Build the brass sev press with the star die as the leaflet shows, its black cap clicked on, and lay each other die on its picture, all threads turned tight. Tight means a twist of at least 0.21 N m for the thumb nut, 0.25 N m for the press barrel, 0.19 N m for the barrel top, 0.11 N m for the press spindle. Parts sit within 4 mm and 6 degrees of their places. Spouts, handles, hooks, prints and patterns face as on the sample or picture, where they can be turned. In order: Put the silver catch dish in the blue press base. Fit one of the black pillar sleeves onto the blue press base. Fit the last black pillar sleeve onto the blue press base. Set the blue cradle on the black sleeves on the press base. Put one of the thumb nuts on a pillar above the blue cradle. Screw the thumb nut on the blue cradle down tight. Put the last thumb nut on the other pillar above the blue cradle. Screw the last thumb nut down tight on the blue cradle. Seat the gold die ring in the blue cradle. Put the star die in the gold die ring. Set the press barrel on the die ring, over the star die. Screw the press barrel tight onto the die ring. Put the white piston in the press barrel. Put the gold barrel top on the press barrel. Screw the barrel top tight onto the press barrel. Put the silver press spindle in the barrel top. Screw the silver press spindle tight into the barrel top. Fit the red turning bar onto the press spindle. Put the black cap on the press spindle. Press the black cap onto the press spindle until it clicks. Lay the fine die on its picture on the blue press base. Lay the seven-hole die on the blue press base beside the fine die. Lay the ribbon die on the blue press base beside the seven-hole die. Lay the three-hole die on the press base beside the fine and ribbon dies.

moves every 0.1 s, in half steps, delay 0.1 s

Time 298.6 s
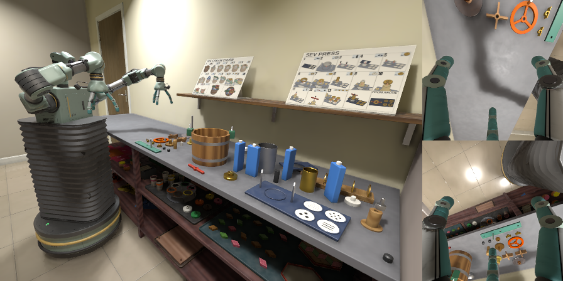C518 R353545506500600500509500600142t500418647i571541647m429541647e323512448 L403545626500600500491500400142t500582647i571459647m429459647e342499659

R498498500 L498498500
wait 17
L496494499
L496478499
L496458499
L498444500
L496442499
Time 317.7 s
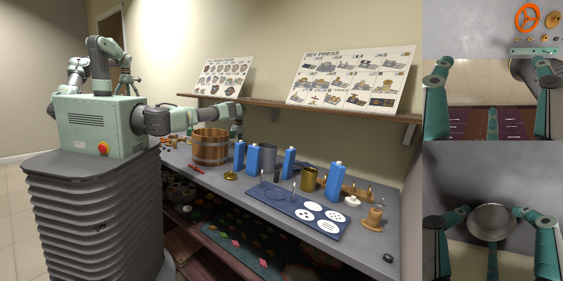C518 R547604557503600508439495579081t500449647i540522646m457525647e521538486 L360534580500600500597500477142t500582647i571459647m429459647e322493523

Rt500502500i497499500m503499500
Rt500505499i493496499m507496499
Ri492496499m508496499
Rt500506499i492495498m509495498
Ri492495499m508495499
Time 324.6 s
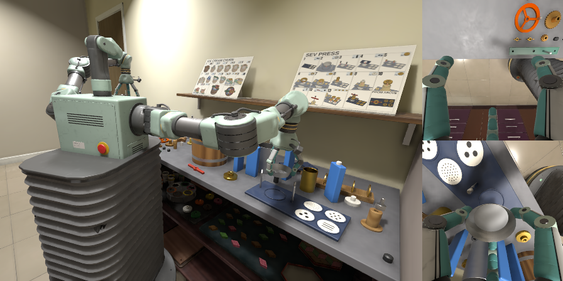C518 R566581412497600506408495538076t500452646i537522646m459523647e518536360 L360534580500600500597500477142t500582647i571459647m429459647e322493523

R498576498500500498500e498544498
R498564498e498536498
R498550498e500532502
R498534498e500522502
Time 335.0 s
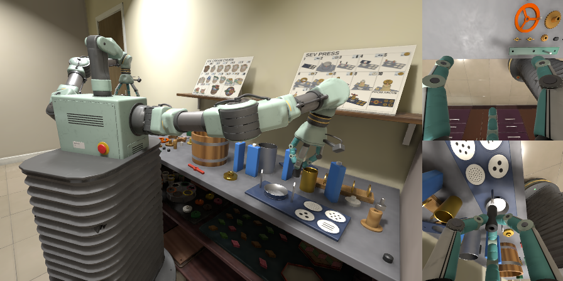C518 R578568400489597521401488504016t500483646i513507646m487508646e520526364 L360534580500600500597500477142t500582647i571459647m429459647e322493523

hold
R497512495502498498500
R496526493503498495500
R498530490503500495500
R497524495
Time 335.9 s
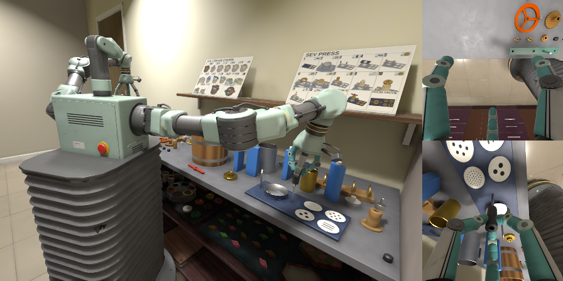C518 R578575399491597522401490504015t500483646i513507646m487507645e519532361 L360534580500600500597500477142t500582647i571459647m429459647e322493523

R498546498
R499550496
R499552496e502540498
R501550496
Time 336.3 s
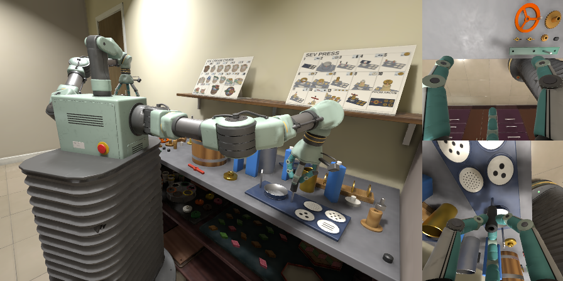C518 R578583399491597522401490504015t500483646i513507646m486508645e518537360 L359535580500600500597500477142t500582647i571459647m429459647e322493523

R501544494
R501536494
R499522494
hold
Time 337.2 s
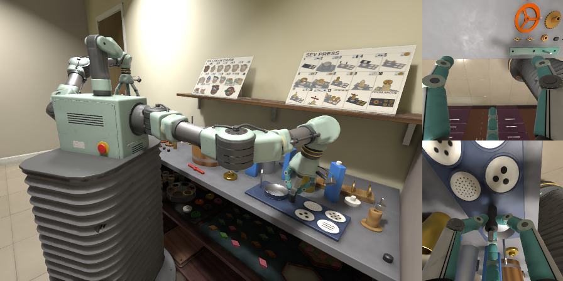C518 R578593399491597522401490504015t500483646i512507646m486508646e518543360 L360534580500600500597500477142t500582647i571459647m429459647e322493523

hold
R498496498
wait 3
Rt500513494i488489492m511492494
Rt500506497i495494496m505496497
Rt500499500i501500500m500501500
Rt500498500i501501500m499501500
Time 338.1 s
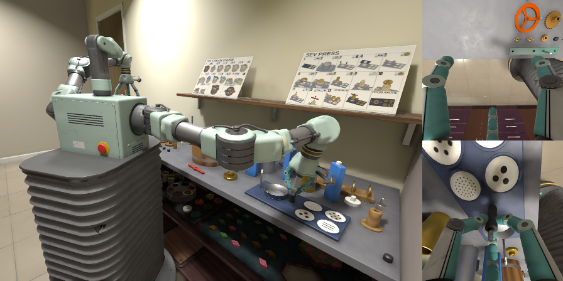C518 R578593400491597522401490504016t500483646i513507646m486508646e518543360 L360534580500600500597500477142t500582647i571459647m429459647e322493523

Rt500498500i502501500m498501500
Rt500497500i503501500m497502500
Rt500494500i507504500m494503500
Rt500496500m495503500
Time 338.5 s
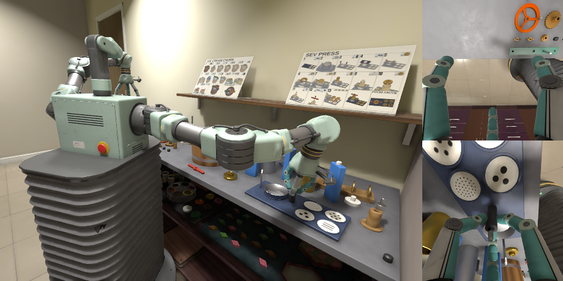C518 R578593399491597522401490504022t500480646i515509646m483509646e518543360 L360534580500600500597500477142t500582647i571459647m429459647e322493523

Ri505503500
hold
hold
Rt500499500
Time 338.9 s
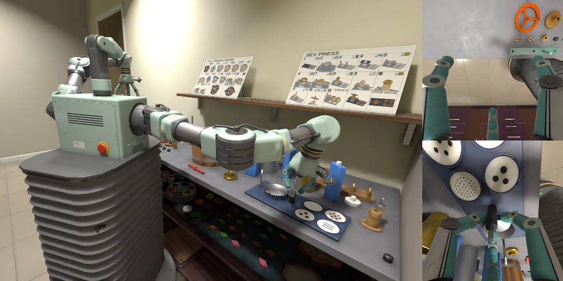C518 R578593399491597522401490504033t500475646i521512646m479512646e518543360 L360534580500600500597500477142t500582647i571459647m429459647e322493523

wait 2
R499472496t500498500i502501500m498501500
R499446496t500499500
R495414503502492498500
R487398517503484495500
R471396545506464490500e504452507
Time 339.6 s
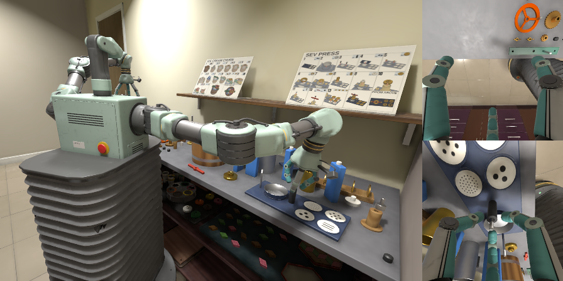C518 R578586399491597523401490503037t500474646i523513646m477513646e518538360 L360534580500600500597500477142t500582647i571459647m429459647e322493523

R458406569508448488500
R446420588509434484500
R440432597511430483500
R435448605511428483500
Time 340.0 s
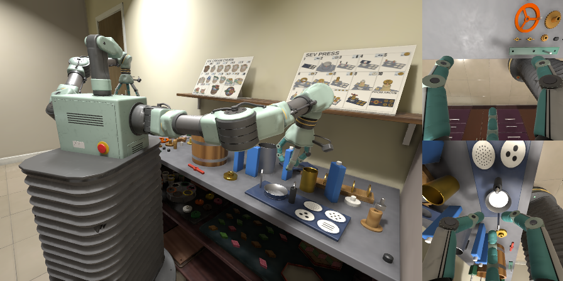C518 R572569410492597524403497476037t500474646i523513646m477513646e518531361 L360534580500600500597500477142t500582647i571459647m429459647e322493523

R434462607513428483500e524506525
R432474609513430483500
R431480612512430481500
R431482614510432481500
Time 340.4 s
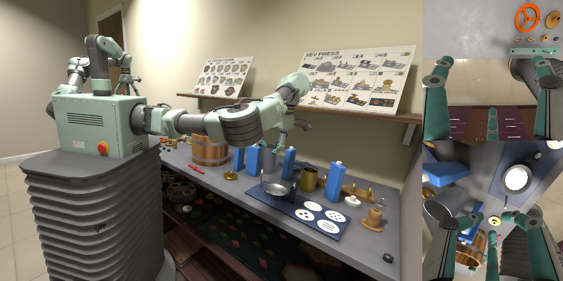C518 R561562428491596526422510438037t500474646i523513646m477513646e521530365 L360534580500600500597500477142t500582647i571459647m429459647e322493523

R431484614510430481500
R431484614512432481500e548512567
R431486612512430481500e549518573
R429486612512432481500
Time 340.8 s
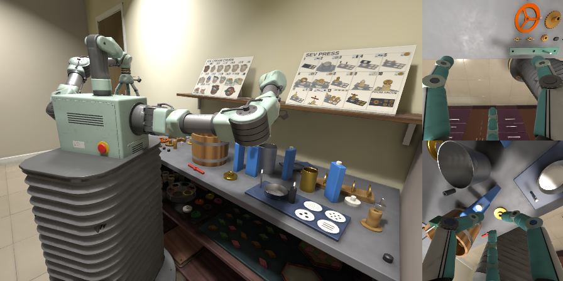C518 R550560449491596528456521413037t500474646i523513646m477513646e528531373 L360534580500600500597500477142t500582647i571459647m429459647e322493523

R431488612512432481500
R432492609512434481500
R437496604512438481500
R444498590511446483500
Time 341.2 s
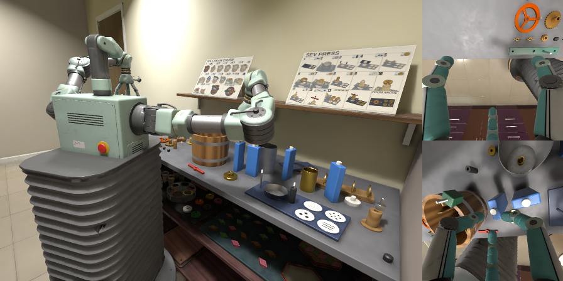C518 R538558468490595530497530405037t500474646i523513646m477513646e537534388 L360534580500600500597500477142t500582647i571459647m429459647e322493523

R454498572509456486500
R471498543504472491500
hold
hold
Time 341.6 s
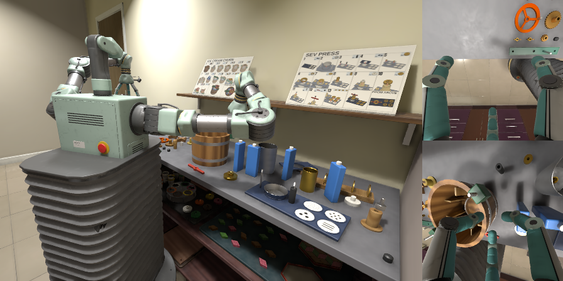C518 R530558482490594532527534410037t500474646i523513646m477513646e541536401 L360534580500600500597500477142t500582647i571459647m429459647e322493523

hold
hold
hold
R498492498 L498494498
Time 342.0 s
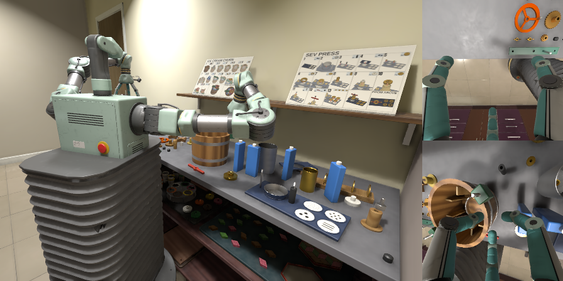C518 R530558483490594532529534410037t500474646i523513646m477513646e542536402 L360534580500600500597500477142t500582647i571459647m429459647e322493523

R498480498e501486504 L498482498e507486503
R498462498e501470504 L498464498e507468503
R498444498e501454506 L497444497e507452503
R498436498e502450510 L497436497e511444502
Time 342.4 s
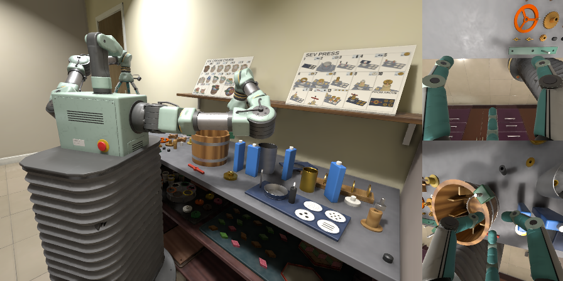C518 R530555483490594532528534410037t500474646i523513646m477513646e542534403 L360531580500600500597500477142t500582647i571459647m429459647e322490523

R498438498e502452510 L497440497e509446502
R498446498e501452506 L498446498e507450503
R498456498e500452498 L498458498e501458506
Re499462494 Le499472506
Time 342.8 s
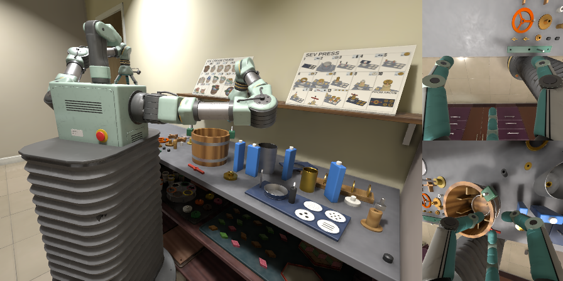C518 R530544483490594532528534410037t500474646i523513646m477513646e542525403 L360520580500600500597500477142t500582647i571459647m429459647e323481522

L496490499
hold
hold
hold
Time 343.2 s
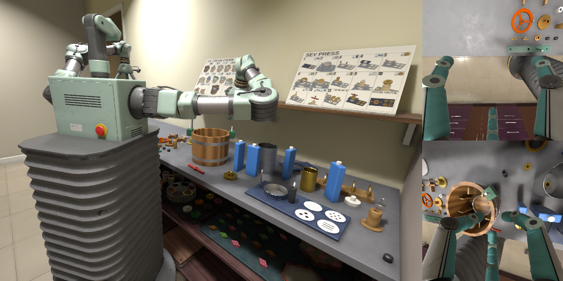C518 R530543483490594532528533410037t500474646i523513646m477513646e542520402 L360519580500600500597500477142t500582647i571459647m429459647e322477523

hold
R513520501502506500500
R530546506502512500500
R548574512502516500500
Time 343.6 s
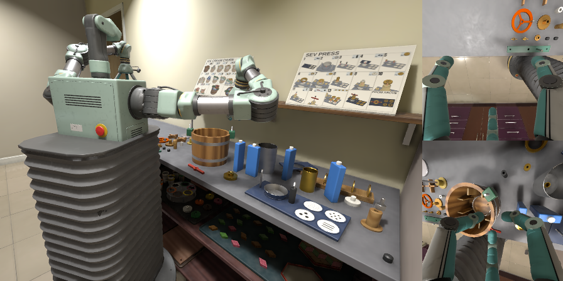C518 R531544483491594532527534410037t500474646i523513646m477513646e541520402 L360519580500600500597500477142t500582647i571459647m429459647e322477523

R557586516502516500500
R557592526502514500500
R555594535502510500500
R548590549502502500500
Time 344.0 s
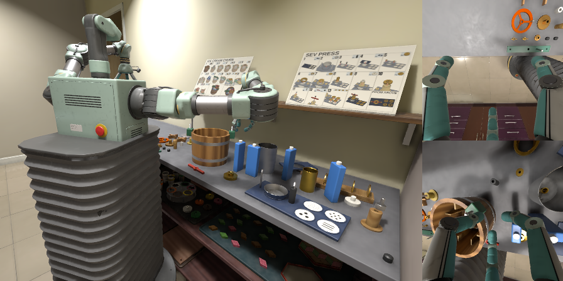C518 R541560487493594534519535408037t500474646i523513646m477513646e540519398 L360518580500600500597500477142t500582647i571459647m429459647e322477523

R542584560502494500500
R531572567500488500500
R523560567500486498500
R513544557500486498500
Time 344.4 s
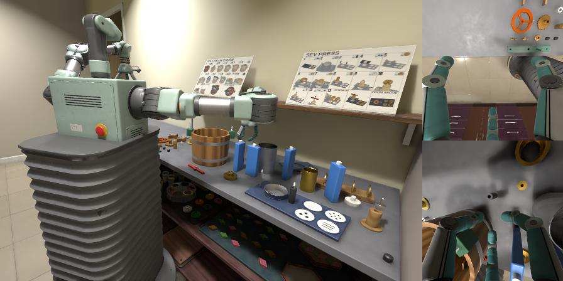C518 R548575497491594534522535409037t500474646i523513646m477513646e543523406 L360519580500600500597500477142t500582647i571459647m429459647e322477523

R506532544500488500500
R501516524
hold
R498498500
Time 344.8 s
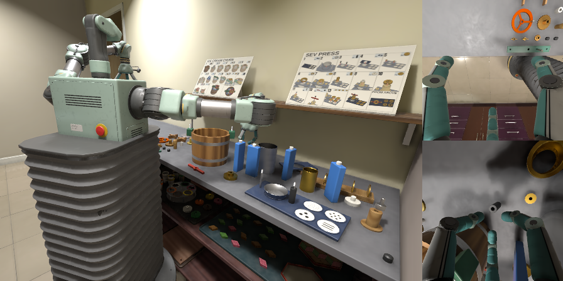C518 R550580505489594533527535410037t500474646i523513646m477513646e544527415 L360519580500600500597500477142t500582647i571459647m429459647e322477523

hold
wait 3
R497516505
R496538511502500498500
R494562518e503514524
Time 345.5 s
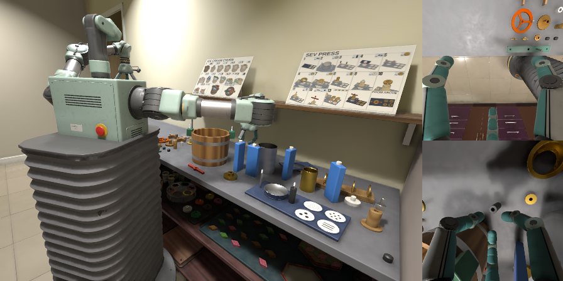C518 R550581505489594533527535410037t500474646i523513646m477513646e544528416 L360518580500600500597500477142t500582647i571459647m429459647e322477523

R492568520e502514528
R492560520
R493548516
R494528510
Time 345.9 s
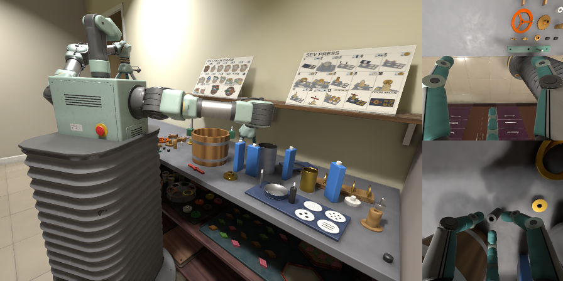C518 R549592509490594533528535410037t500474646i523513646m477513646e544530419 L360518580500600500597500477142t500582647i571459647m429459647e322477523

R497510503500500498500 L497498497
R498500498
hold
hold
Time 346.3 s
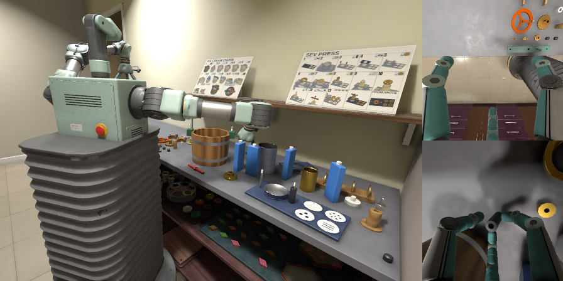C518 R549596510491594533528535410037t500474646i523513646m477513646e544531421 L360519580500600500597500477142t500582647i571459647m429459647e322477523

R498496498t500504500i496498500m503498500
hold
Rt500504500i496498500m503499500
Rt500504500i496498500m504499500
Rt500504500i496498500m503499500
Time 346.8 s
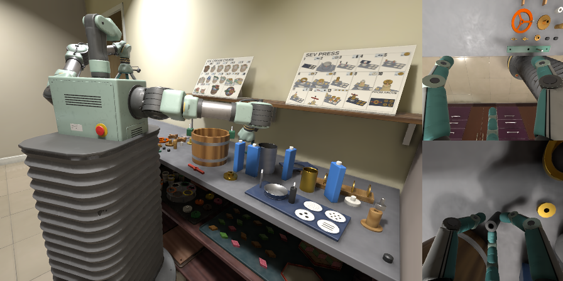C518 R549596510491594533528534410030t500477646i520512646m479511646e544531421 L360519580500600500597500477142t500582647i571459647m429459647e322477523

Rt500504500i496498500m503498500
Rt500504500i496497500m503498500
Rt500504500i496497500m503498500
Rt500505500i496497500m503498500
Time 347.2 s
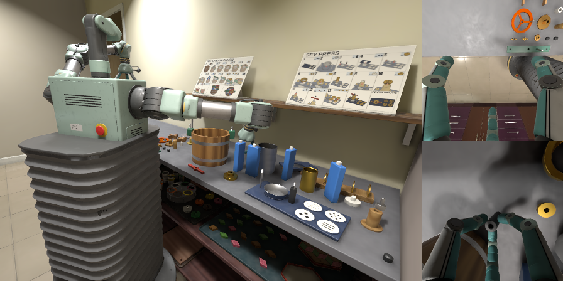C518 R549596510491594533528534410021t500482646i516509647m483510646e544531421 L360519580500600500597500477142t500582647i571459647m429459647e322477523

Rt500502499i497498498m502499499
Rt500506497i491495495m508495496
Rt500511494i485492491m514492492
Rt500512493i484491490m516491491
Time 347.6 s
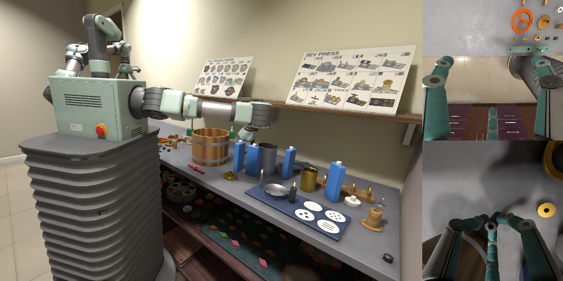C518 R549596510491594533528534410018t500484646i514508646m484509646e544531421 L360519580500600500597500477142t500582647i571459647m429459647e322477523

Rt500512494i485491491
Rt500511495
Rt500506497i491493495m511495494
hold
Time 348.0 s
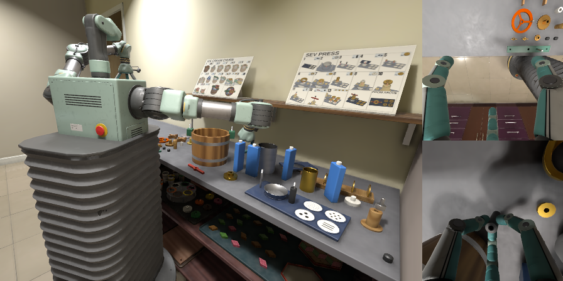C518 R549596510491594533528534410016t500485645i513508646m484509646e544531421 L360519580500600500597500477142t500582647i571459647m429459647e322477523

Ri491494495m511495495
R497484497
R498462490500498500500
R502436479
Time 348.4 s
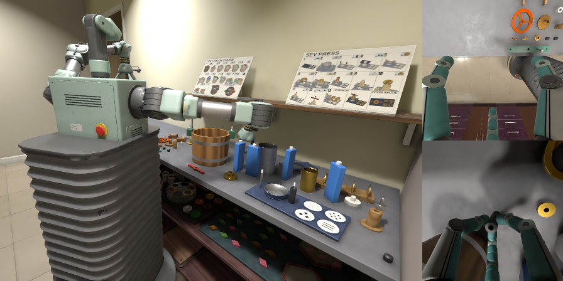C518 R549595510491594533528534410017t500485645i513508646m484509646e544531421 L360519580500600500597500477142t500582647i571459647m429459647e322477523

R503418460504498499500
R505408441508500498500
R505402423512504499500
R502400409515506501500
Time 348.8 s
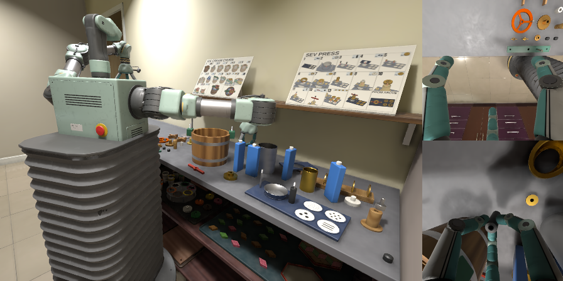C518 R549582503491593536529537411017t500485645i513508646m484509646e544527414 L360519580500600500597500477142t500582647i571459647m429459647e322477523

R499400402516504500500
R498402398516500500500
R497408396514494499500e461472398
R496414390508488500500t500508497i490494495m512495494
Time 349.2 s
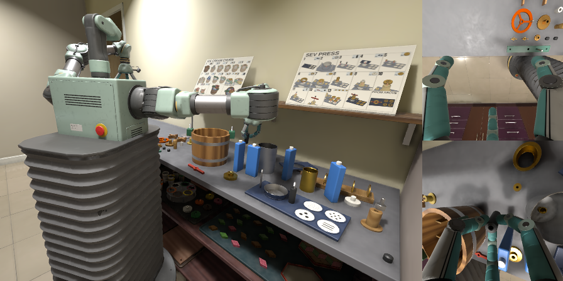C518 R550565486492589544527545415016t500485645i513508646m484509646e539519394 L360518580500600500597500477142t500582647i571459647m429459647e322477523

R493424387504480501500t500509496i488493494m514494493
R491440379498476500500t500510496i487492493m516493492
R490458373492470500500t500510495i486491491m516492491
R493482368487468499500
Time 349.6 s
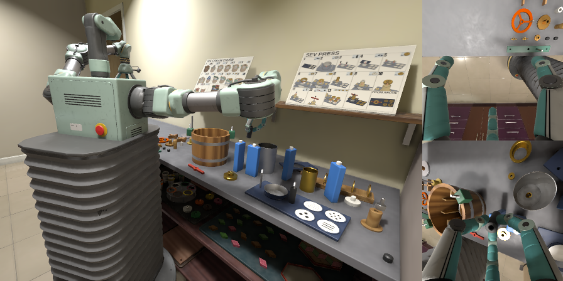C518 R549553467487588545536547419016t500485645i513508646m485509646e531515377 L360519580500600500597500477142t500582647i571459647m429459647e322477523

R500504369485466495500e453468445
R508524371482466494500t500508497i488493494m514493493e457472454
R515540376479466490500t500507497i490494495m512494494
R521550385479466490500
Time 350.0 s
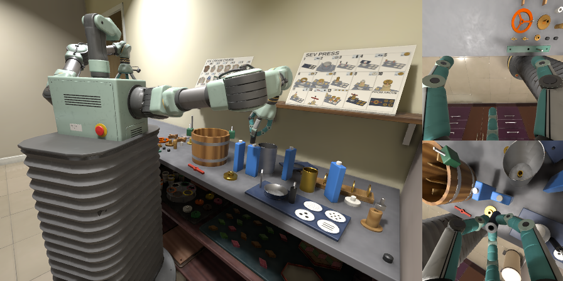C518 R549555444481592534553539425016t500485646i513508646m485509646e522509366 L360519580500600500597500477142t500582647i571459647m429459647e322477523

R524552394481468490500t500507497i490495495m511495495
R521548411485474489500
R517538429488480490500
R512524452492486493500
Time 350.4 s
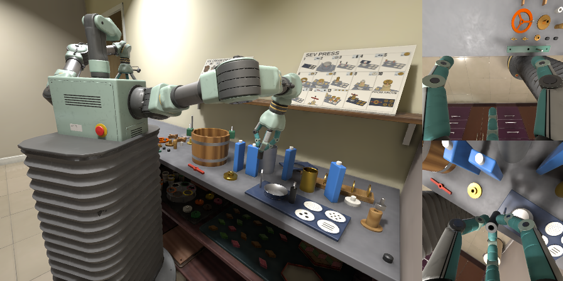C518 R553564426482596521568527432016t500485646i513508646m484509646e517504362 L360519580500600500597500477142t500582647i571459647m429459647e322477523

R506510474495492497500
hold
hold
hold
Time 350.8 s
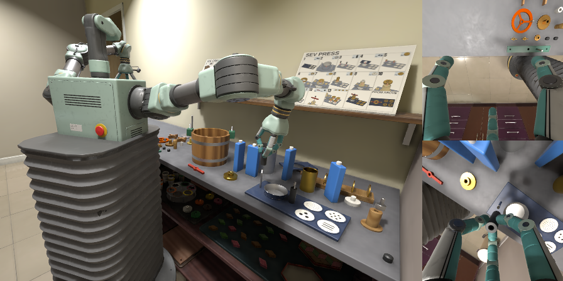C518 R555567421483597517572524435016t500485646i513508646m484509646e515503361 L360519580500600500597500477142t500582647i571459647m429459647e322477523

hold
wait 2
R500508510496500501500
R504518520495500503500
R505526521493500504500e533516529
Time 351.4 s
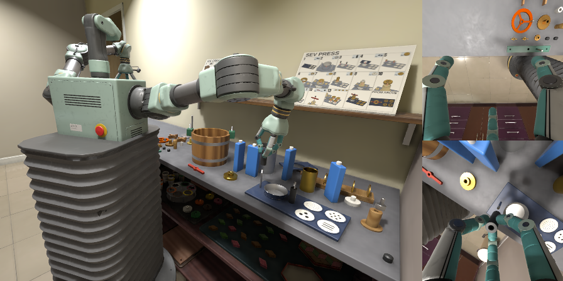C518 R555567422483597516572524434016t500485646i513508646m484509646e516503361 L360518580500600500597500477142t500582647i571459647m429459647e322477523

R503526516
R501520506
R498516500500500500500
R498518498
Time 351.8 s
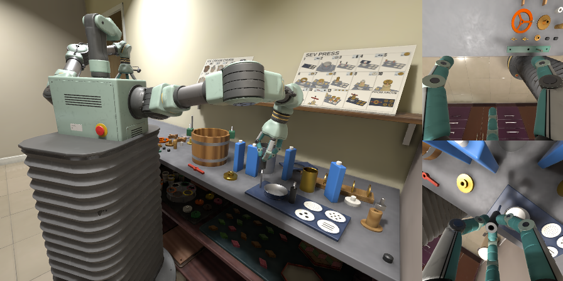C518 R556572425481597514571523434016t500485646i513508646m484509646e520505365 L360519580500600500597500477142t500582647i571459647m429459647e322477523

R498526498
R498538498
R498544498
R498548500
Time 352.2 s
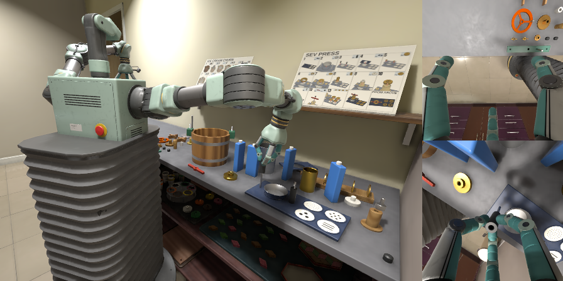C518 R556578425481597514571523434016t500485646i513508646m484509646e520507365 L360519580500600500597500477142t500582647i571459647m429459647e322477523

R498548500m512494494
R498548500
R498548500i490493494m515494492
R500544500t499508496i488492493m516493491e510524506
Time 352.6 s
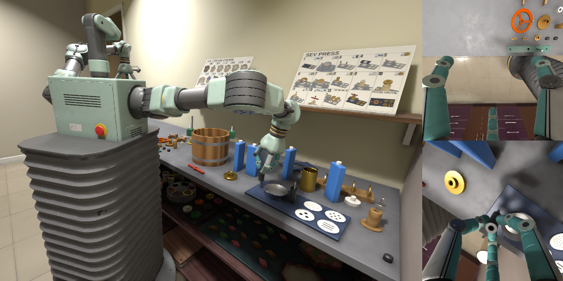C518 R556586425481597514571523434016t500485646i513509646m484509646e522510366 L360518580500600500597500477142t500582647i571459647m429459647e322477523

R500536500t499510495i486491492m518492490e507520505
R500522500t499510495e505514503
Rt499510495e505506505
Rt499509495
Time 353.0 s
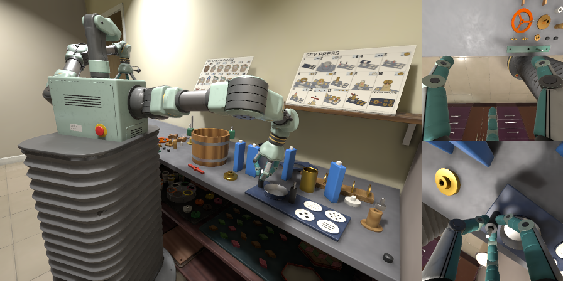C518 R556593424481597514571523434016t500486645i512508646m484509646e523513366 L360519580500600500597500477142t500582647i571459647m429459647e322477523

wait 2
Rt499507497i490494495m514494493
Rt500503499i497498498m505498498
Rt500499500i501500500m499500500
Rt500498500i502501500m498501500
R498496500t500497500i503502500m498502500
